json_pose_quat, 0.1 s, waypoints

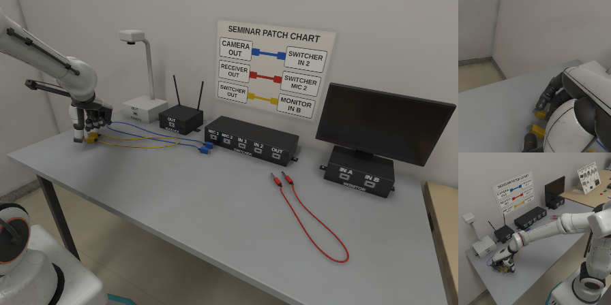R 440 358 25, -13 16 -98, 76 65 1, 28, tips 23 32 155, 24 102 157, 9 62 106, -14 57 94, -30 56 85. Base. Camera 41 -487 467, 73 45 -51, 56 -83 6
{"arm": {"position": [0.440, 0.358, 0.025], "rotation": [0.093, -0.416, -0.903, -0.047], "gripper": 0.028, "thumb": [0.023, 0.032, 0.155], "index": [0.024, 0.102, 0.157], "middle": [0.009, 0.062, 0.106], "ring": [-0.014, 0.057, 0.094], "little": [-0.030, 0.056, 0.085]}, "base": [0.000, 0.000, 0.000]}

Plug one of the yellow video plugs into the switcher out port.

{"arm": {"position": [0.465, 0.324, 0.036], "rotation": [0.094, -0.416, -0.903, -0.046], "thumb": [0.023, 0.032, 0.154], "index": [0.023, 0.101, 0.157], "middle": [0.009, 0.062, 0.105]}}
